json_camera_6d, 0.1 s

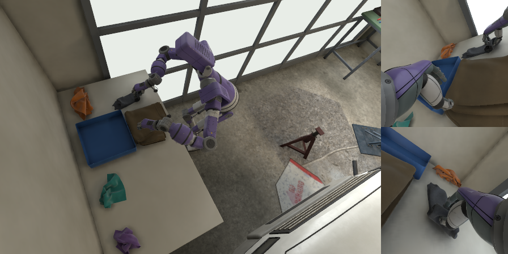R -417 -251 1698, -35 47 81, -92 -1 -39, 8, tips 16 40 122, 21 63 125, 4 62 125, -13 60 122. L -296 7 1439, -31 40 86, 90 42 13, 51, tips 15 -14 124, 21 -80 126, 4 -80 126, -12 -81 122. Base. Camera 1469, 15 -46 -87
{"right": {"position": [-0.417, -0.251, 1.698], "rotation": [0.170, 0.884, -0.437, -0.922, -0.014, -0.386], "gripper": 0.008, "thumb": [0.016, 0.040, 0.122], "index": [0.021, 0.063, 0.125], "middle": [0.004, 0.062, 0.125], "ring": [-0.013, 0.060, 0.122]}, "left": {"position": [-0.296, 0.007, 1.439], "rotation": [0.311, -0.817, 0.487, 0.900, 0.417, 0.125], "gripper": 0.051, "thumb": [0.015, -0.014, 0.124], "index": [0.021, -0.080, 0.126], "middle": [0.004, -0.080, 0.126], "ring": [-0.012, -0.081, 0.122]}, "base": [0.000, 0.000, 0.000]}

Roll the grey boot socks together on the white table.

{"right": {"position": [-0.400, -0.259, 1.694], "rotation": [0.187, 0.882, -0.432, -0.955, 0.059, -0.292], "gripper": 0.000, "thumb": [0.017, 0.050, 0.118], "index": [0.021, 0.053, 0.122], "middle": [0.004, 0.058, 0.123], "ring": [-0.013, 0.059, 0.122]}, "left": {"position": [-0.296, 0.007, 1.439], "rotation": [0.311, -0.816, 0.487, 0.900, 0.417, 0.125], "gripper": 0.052, "thumb": [0.015, -0.013, 0.124], "index": [0.021, -0.080, 0.126], "middle": [0.004, -0.079, 0.125], "ring": [-0.012, -0.080, 0.122]}, "base": [0.000, 0.000, 0.000]}
